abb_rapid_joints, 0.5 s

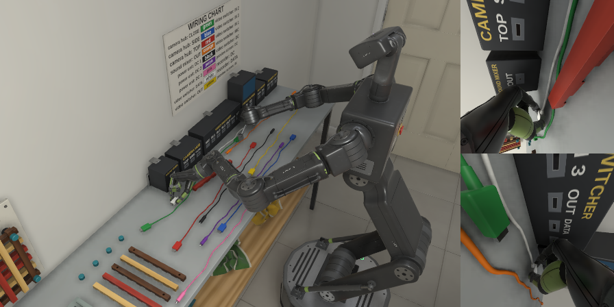R joints 63 12 -80 62 9 -98 43, 602 -216 854, -14 -74 -65, 98 -19 0, 3, tips 18 34 123, 16 60 124, 6 45 62, -10 43 56, -22 42 51. L joints 59 43 -77 79 9 -75 34, 602 410 853, 1 75 -66, -100 0 -1, 4, tips 15 -33 124, 17 -59 126, 7 -45 63, -10 -41 57, -22 -41 51. Torso joints 430. Base. Camera -134 1199 1911, 41 -67 -62, -86 -51 -1
T_ROB_R: MoveAbsJ [63.1,12.2,-80.2,61.5,8.8,-97.9,43.5], vmax, fine, tool0;
T_ROB_R: g_MoveTo 3.2;
T_ROB_R: Set_thumb [18.1,34.1,123.2];
T_ROB_R: Set_index [15.9,59.8,124.2];
T_ROB_R: Set_middle [6.5,44.8,62.3];
T_ROB_R: Set_ring [-10.1,42.6,55.7];
T_ROB_R: Set_little [-22.0,41.7,51.0];
T_ROB_L: MoveAbsJ [58.9,43.3,-76.9,79.0,9.2,-74.7,34.5], vmax, fine, tool0;
T_ROB_L: g_MoveTo 3.5;
T_ROB_L: Set_thumb [14.6,-33.3,124.0];
T_ROB_L: Set_index [16.6,-58.7,125.6];
T_ROB_L: Set_middle [6.5,-45.0,63.1];
T_ROB_L: Set_ring [-10.0,-41.3,56.5];
T_ROB_L: Set_little [-21.8,-41.4,51.4];
Set_torso [429.6];
Set_base [0.0,0.0,0.0];

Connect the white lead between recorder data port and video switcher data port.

T_ROB_R: MoveAbsJ [66.8,15.0,-80.1,70.0,11.5,-103.0,40.9], vmax, fine, tool0;
T_ROB_R: g_MoveTo 0.0;
T_ROB_R: Set_thumb [21.3,49.5,118.2];
T_ROB_R: Set_index [18.3,45.3,118.6];
T_ROB_R: Set_middle [6.5,44.9,62.3];
T_ROB_R: Set_ring [-10.1,43.6,55.7];
T_ROB_R: Set_little [-21.6,41.7,51.1];
T_ROB_L: MoveAbsJ [61.9,46.7,-75.3,86.4,12.4,-78.0,29.8], vmax, fine, tool0;
T_ROB_L: g_MoveTo 0.0;
T_ROB_L: Set_thumb [18.8,-48.5,118.9];
T_ROB_L: Set_index [18.0,-42.9,119.6];
T_ROB_L: Set_middle [6.5,-45.2,62.0];
T_ROB_L: Set_ring [-10.0,-43.3,55.5];
T_ROB_L: Set_little [-21.5,-41.6,51.2];
Set_torso [428.7];
Set_base [0.1,-0.2,0.0];
